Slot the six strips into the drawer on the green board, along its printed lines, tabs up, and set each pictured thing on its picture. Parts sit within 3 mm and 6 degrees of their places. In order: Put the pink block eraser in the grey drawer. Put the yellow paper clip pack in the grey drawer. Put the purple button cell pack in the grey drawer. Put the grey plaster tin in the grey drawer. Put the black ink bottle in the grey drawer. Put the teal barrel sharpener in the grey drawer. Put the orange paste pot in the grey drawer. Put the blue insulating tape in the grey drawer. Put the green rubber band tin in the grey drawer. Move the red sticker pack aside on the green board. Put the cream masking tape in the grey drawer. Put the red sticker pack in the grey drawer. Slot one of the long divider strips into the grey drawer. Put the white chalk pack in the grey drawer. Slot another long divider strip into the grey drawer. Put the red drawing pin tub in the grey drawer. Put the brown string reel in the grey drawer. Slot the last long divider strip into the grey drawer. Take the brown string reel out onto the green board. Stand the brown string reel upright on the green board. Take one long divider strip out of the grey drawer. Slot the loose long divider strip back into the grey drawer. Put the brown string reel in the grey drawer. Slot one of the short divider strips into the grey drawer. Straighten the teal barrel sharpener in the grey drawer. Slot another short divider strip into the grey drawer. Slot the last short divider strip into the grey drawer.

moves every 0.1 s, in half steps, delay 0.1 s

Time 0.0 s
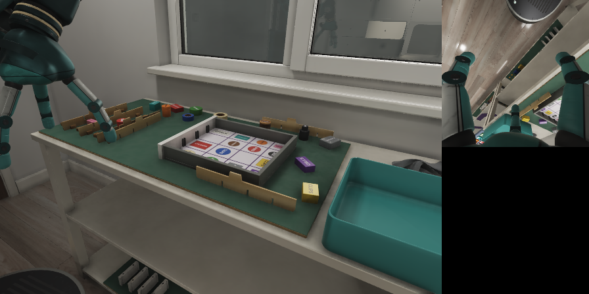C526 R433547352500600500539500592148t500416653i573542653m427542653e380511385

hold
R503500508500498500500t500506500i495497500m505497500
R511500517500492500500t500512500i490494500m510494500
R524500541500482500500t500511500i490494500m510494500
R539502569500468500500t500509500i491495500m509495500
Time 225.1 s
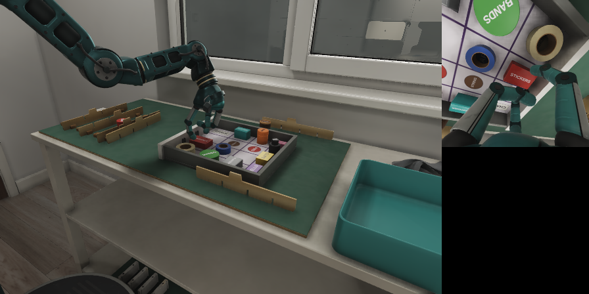C526 R488586452488599501416489553053t500527616i534519652m467519653e427531422

R500470500
R500486500
Rt500499501
hold
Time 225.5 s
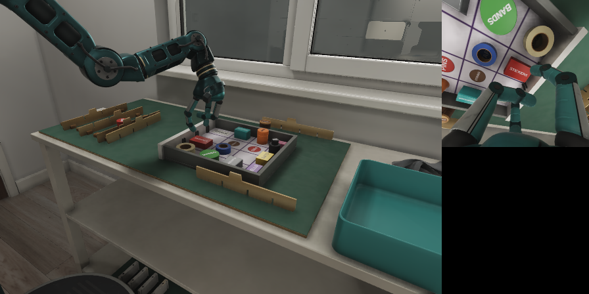C526 R488582452488599501416489553053t500527615i534519652m467519653e427531422

hold
R495494509500498500500t500486518i498499500m503498500
R487486520500494500500t500454537i493496501m508495500
R469484549500488498500i490494500m511494500
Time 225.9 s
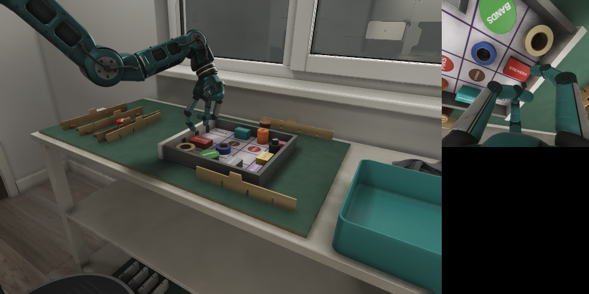C526 R487580454488599501415489551038t500510636i532518653m470518653e427531423

R450486574500480498500i490494500m511494500
R435490591500476498500i489494500m510494500
R427494592500474498500t500501499i497498498m503498498
R423498590502474498500t500501499i495497499m504498499
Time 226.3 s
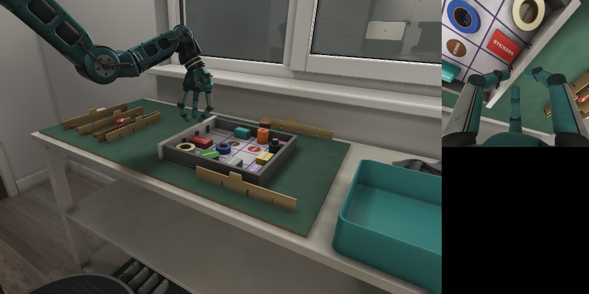C526 R475578471490599499408491537026t500481652i520512652m481511653e420531430

R420500585502474498500t500499500i497498500m502499500
R415500580502474498500
R410500576502474498500
R406498573502474498500
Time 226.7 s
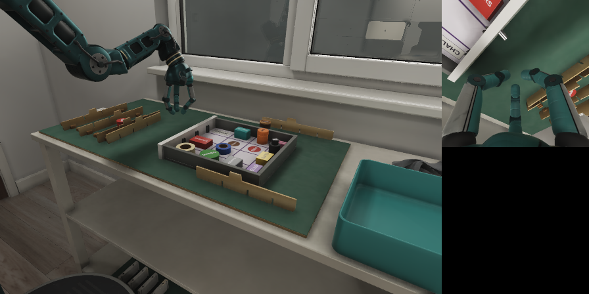C526 R457578487492600497402493519023t500480652i517510652m483510653e411531436

R403498567502474498500
R400496562502474498500
R397494558502474498500
R395490552502474498500
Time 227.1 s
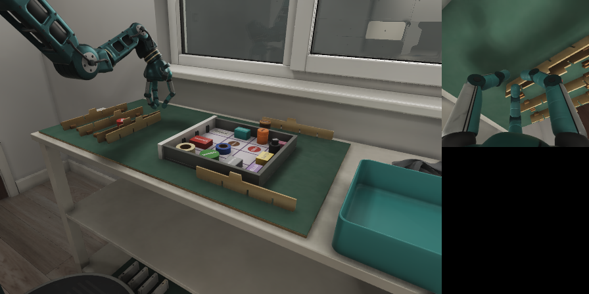C526 R437577500495600497400495501023t500480652i517510652m483510653e401531441

R394490546502474498500
R391490541502474498500
R388490535502476500500
R387490529502476500500
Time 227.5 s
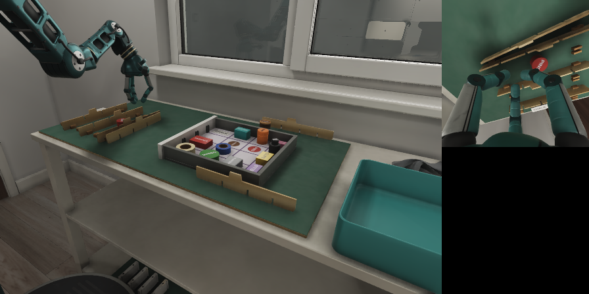C526 R414575509498600497402497483023t500480652i517510652m483510653e391531443

R386492525502474500500
R384494519504474499500
R383494514504474499500
R385496505502476500500
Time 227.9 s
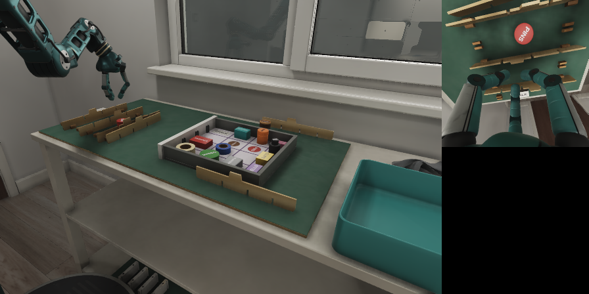C526 R391574513499600499406499465023t500480652i517510652m483510653e380531443

R395498502502478500500
R423498501502482500500
R453500499502488500500
R482500499
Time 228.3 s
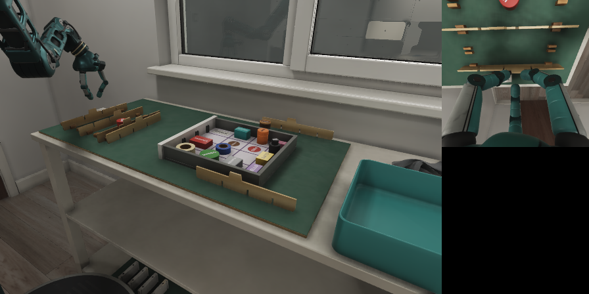C526 R374574513500600500412500453023t500480652i517510652m483510653e373531442

R496500499
hold
hold
R500508500
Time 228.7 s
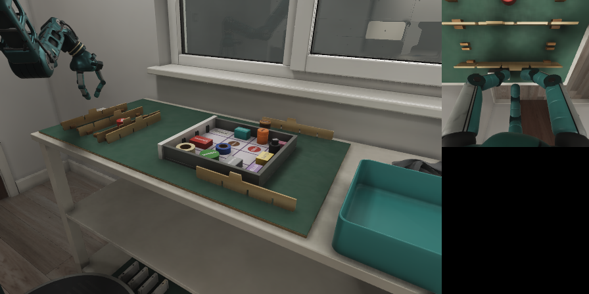C526 R373574513500600500412500453023t500480652i517510652m483510653e372532442

R498516502
R496532503498500498500
R494542503
R496548501
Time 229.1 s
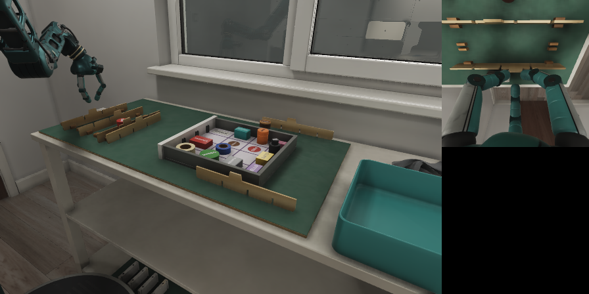C526 R373579513501600499412500453023t500480652i517510652m483510653e372531442

R500544500
R502538500
R502530498
R500520498
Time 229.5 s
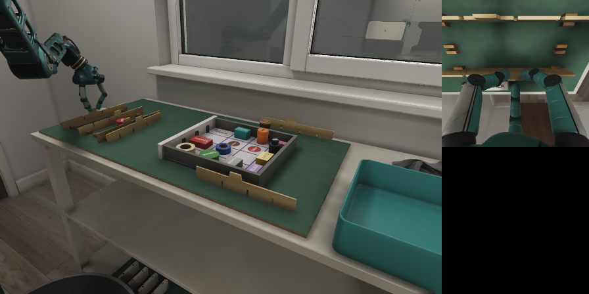C526 R373588513501600499412500453023t500480652i517510652m483510653e372532441

R500510500
R500504500
R500502500
hold
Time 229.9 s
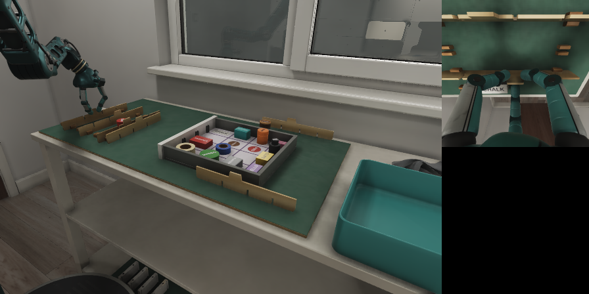C526 R373589513501600499412500453023t500480652i517510652m483510653e372532441

hold
Rt500502500i498499500m503499500
Rt500505500i496498500m504497500
Ri496498500m505497500
Rt500505500i496497500m505497500
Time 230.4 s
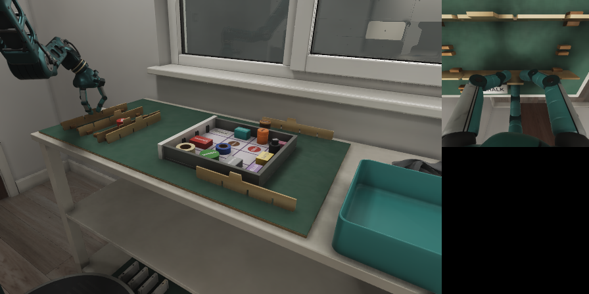C526 R373589513501600499412500453015t500484652i514508653m486508653e372532441

Rt500505500i496497500m505497500
Rt500505500i496497500m505497500
Rt500505500i495497500m501499500
Rt500499500i495497500
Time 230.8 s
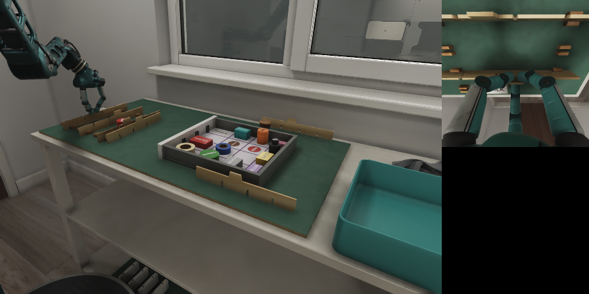C526 R373589513501600499412500453006t500489653i510506653m489506654e372532441

Ri494497500
Rt500505498i495497497m507496496
Rt500514494i485492490m517490490
Rt500520489i477487481m526485482
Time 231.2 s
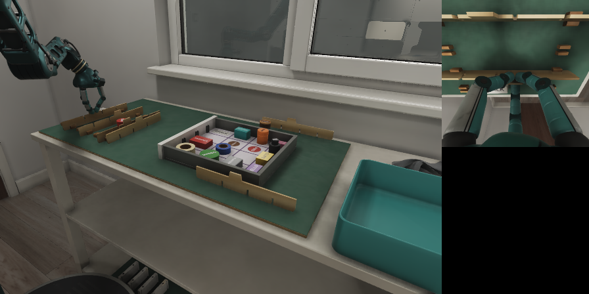C526 R373589513501600499412500453001t500493652i506504652m490506653e372532441

Rt500520488i475486479m529483478
R500494500i476486480
R500486500m528484479
R500468500
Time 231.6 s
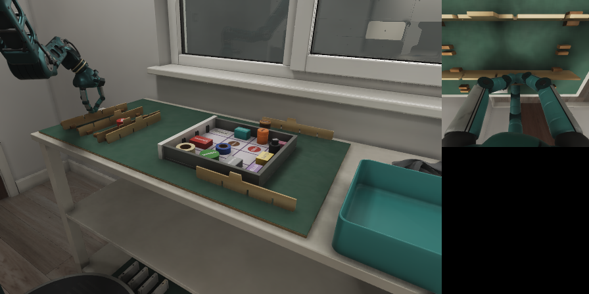C526 R372588513500600499412500453000t500494651i506503652m490506653e372532441

R502450500
R509428503500502498500
R525420502500506498500
R559438501500516500500
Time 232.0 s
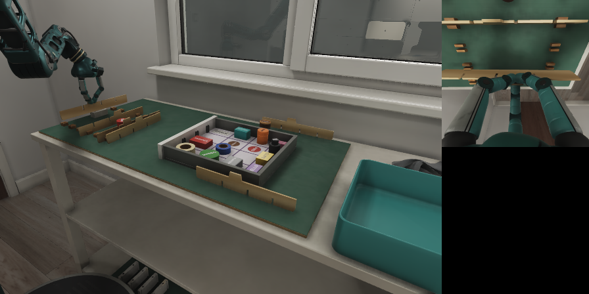C526 R375575513501600500411501454000t500494651i506503652m490506653e373531443

R593470498500526502500
R613492495498532500500
R616498493500534500500
R615500487500534500500
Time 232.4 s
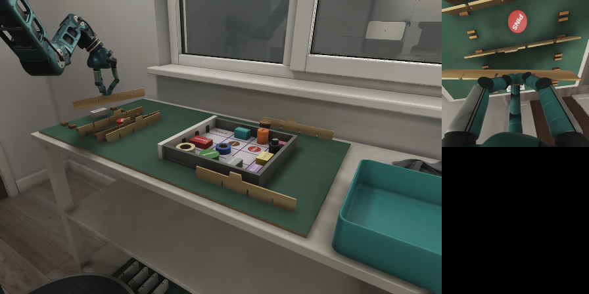C526 R395571513500600499404500474000t500494651i506503652m490506653e381530445

R612498481500532500500
R612498475500532498500
R611500469500532498500
R610500463500534500500
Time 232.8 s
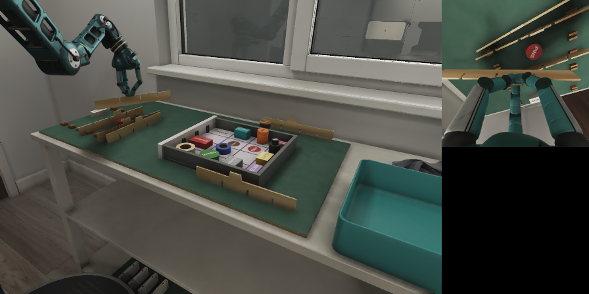C526 R418571508500600499400500496000t500494651i506503652m490506653e392530444

R607500460500534500500
R604498454500534498500
R601500448500532498500
R601500442500532500500
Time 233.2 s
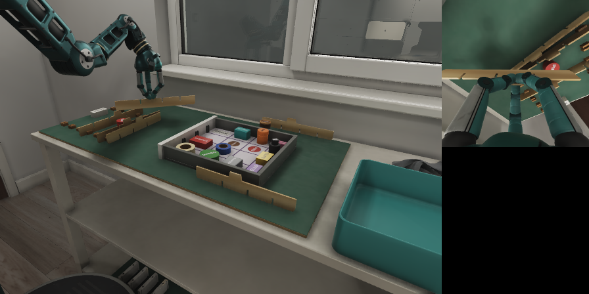C526 R440571499500600500402500520000t500494651i506503652m490506653e402530442

R598500439500532500500
R593500435500534498500
R591500430500534498500
R586500424500534500500
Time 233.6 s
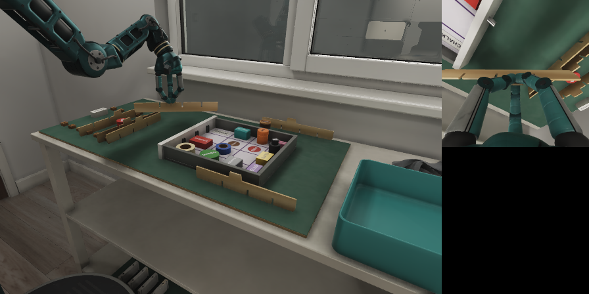C526 R460571486500600500410500543000t500494651i506503652m490506653e412530438

R583498421500532500500
R581498417500532500500
R576500414500532498500
R571500410498534498500
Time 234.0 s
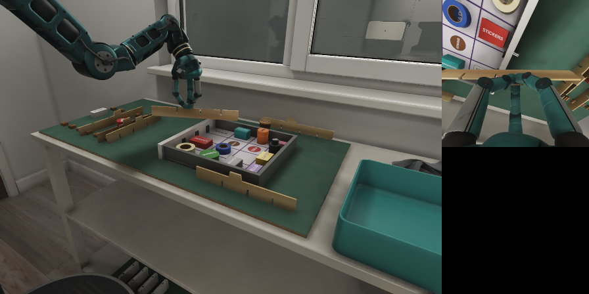C526 R477571469500600501422499562000t500494651i506503652m490506653e421530432

R567500407498534500500
R562498404500534500500
R556500403500532500500
R550506401500532498500
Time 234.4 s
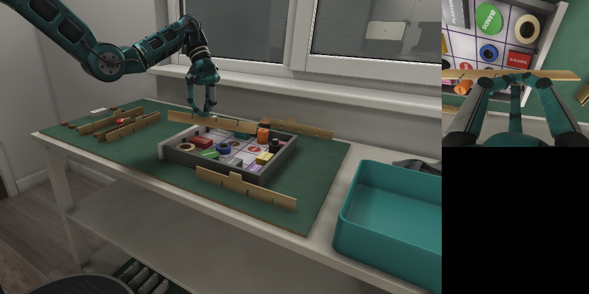C526 R490571450499600501439499579000t500494651i506503652m490506653e428529424

R543510409500530498500
R527514435498520500500
R513514466498510500500
R504510487
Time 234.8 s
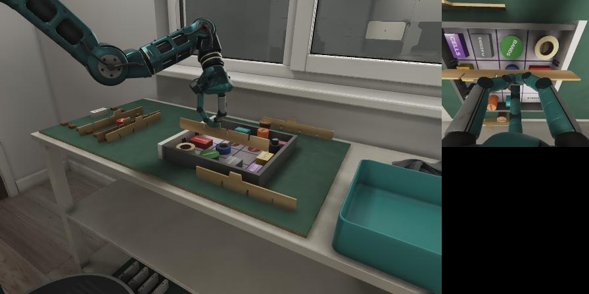C526 R496574435500600500452500588000t500494651i506503652m490506653e432529419

R501504496500502498500
hold
hold
R502502498503500493500
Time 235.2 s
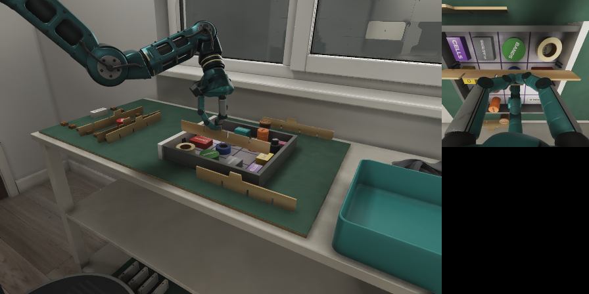C526 R496574435500600500453500588000t500494651i506503652m490506653e432530418

R505506495506500487500
R503508495
R502510498503498495500
R500512500
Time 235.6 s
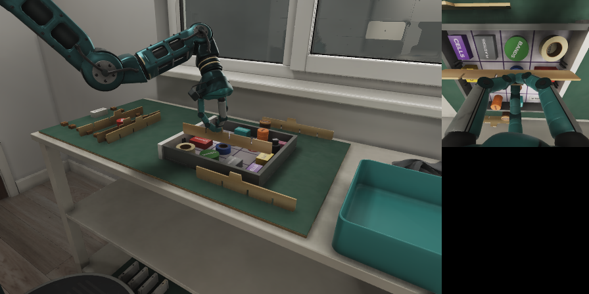C526 R497575434506600503452500588000t500494651i506503652m490506653e429532416

R500514500500500500500
R496510503
R494508503
R494510503
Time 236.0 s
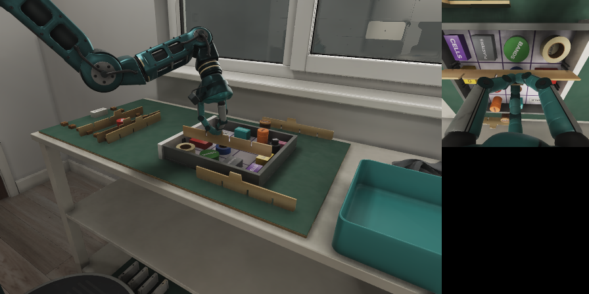C526 R497578435506600504452500588000t500494651i506503652m490506653e428533416

R498514500502500502500
R502514500
R504516497503500504500
R502520500
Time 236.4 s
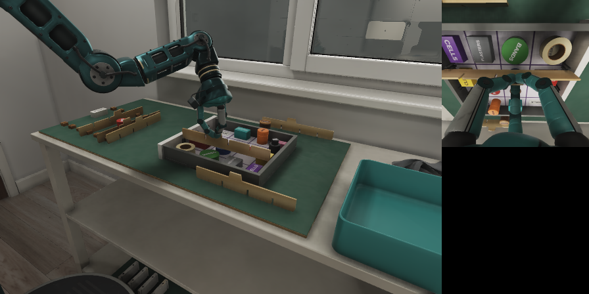C526 R497581435505600505452498588000t500494651i506503652m490506653e429533416

R500524498
R500526500
R500524500
R500518500
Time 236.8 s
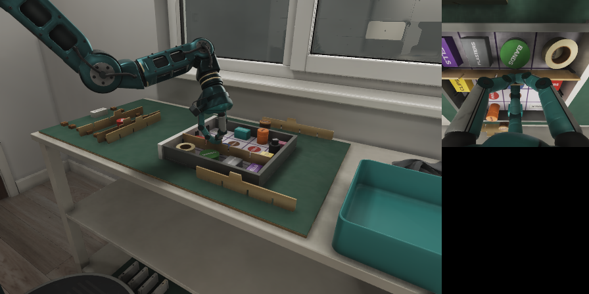C526 R497586435504600505452498588000t500494651i506503652m490506653e429533415

R500512500
R500506500
hold
hold
Rt500516490i479488483m525485481
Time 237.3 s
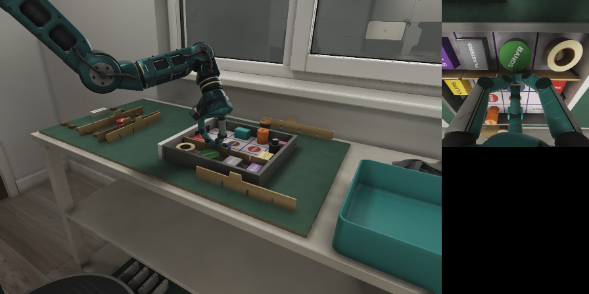C526 R497587435504600505452498588000t500494651i506503652m490506653e428533415

Rt500506496i490494492m514492491
Rt500494500i503502499m501499498
Rt500490502i508505501m496502500
Rt500490502i509505502m496502500
Rt500493502i508505502m496502500
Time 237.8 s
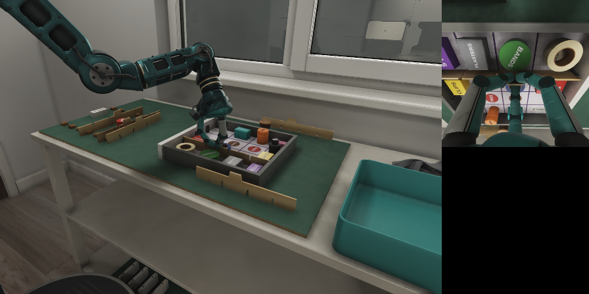C526 R497587435504600505452498588013t500485652i512507652m487507653e428533415

Rt500498500i503502501m498501500
R500500500t500501500
R500498500i499499500
R500492500m501500500
R500480500
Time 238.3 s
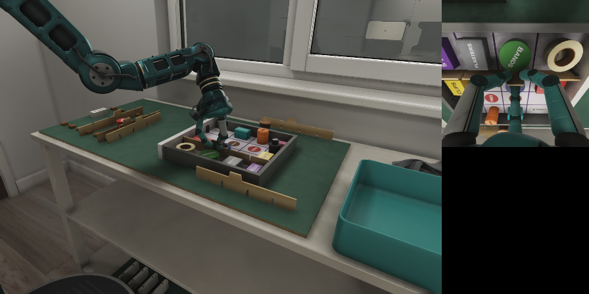C526 R497587435504600505452498588017t500484653i515508653m485508653e428533415

R500462500
R497448509500496500500
R494442525500490500500
R486454555498478502500
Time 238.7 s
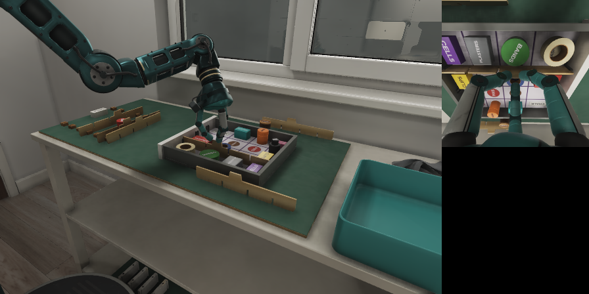C526 R496579436504600505451498587016t500484653i514508653m486508653e429532416

R476476584498466500500
R465496602498460500500
R457504606498458500500
R453504604500458500500
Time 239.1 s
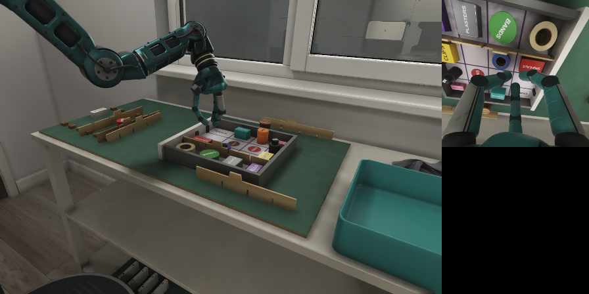C526 R491575453503600504432499573016t500484653i514508653m486508652e426531425

R448504601500458500500
R446504597500458500500
R442502596500458500500
R435504595500458500500
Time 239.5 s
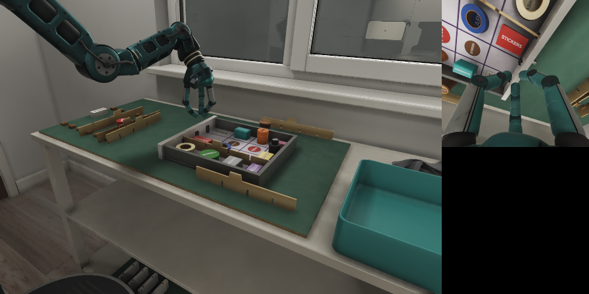C526 R480576473502600504413499549016t500484653i514508653m486508653e420530432

R430504589500458500500
R428506586500458500500
R425506582500460500500
R421506579500460500500
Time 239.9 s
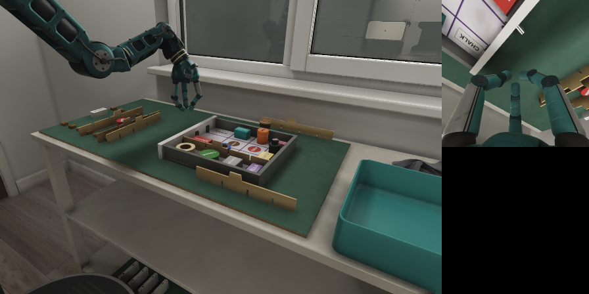C526 R466577492500600503402500521016t500484653i514508653m486508653e413529439

R416504575500460500500
R412504572500460500500
R409504570500460500500
R409506564500460500500
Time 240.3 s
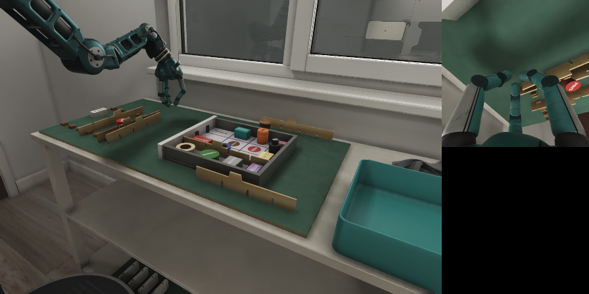C526 R448578507500600503400500493016t500484653i514508653m486508653e405528444

R406506561500460500500
R401506555500460500500
R399504552500462500500
R398502546500462500500
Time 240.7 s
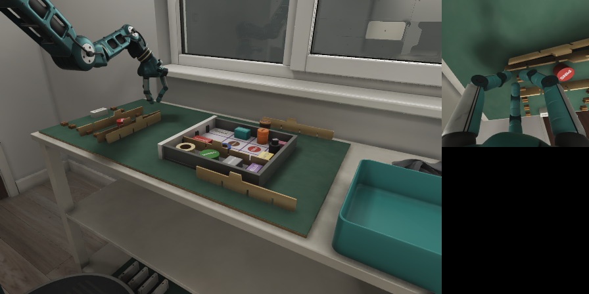C526 R428579519500600502406500465016t500484653i514508653m486508653e396526448

R395502542500462500500
R393502538500460500500
R392502534500460500500
R393500528500462500500
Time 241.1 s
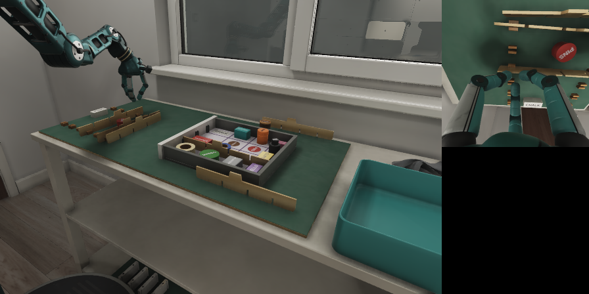C526 R406579527500600501419501441016t500484653i514508653m486508653e387525451

R390500525500464500500
R392500520500464500500
R393502514498464500500
R412504509498470500500
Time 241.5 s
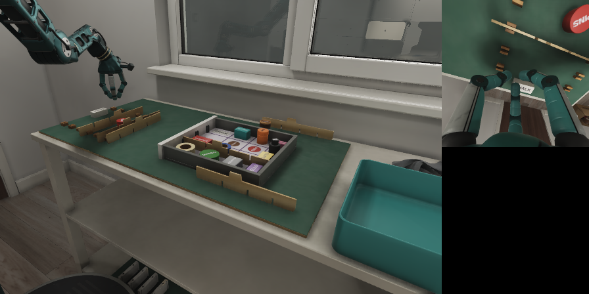C526 R381580532500600500440500420016t500484653i514508653m486508653e378523452

R442504505500480502500
R472502502502490502500
hold
hold
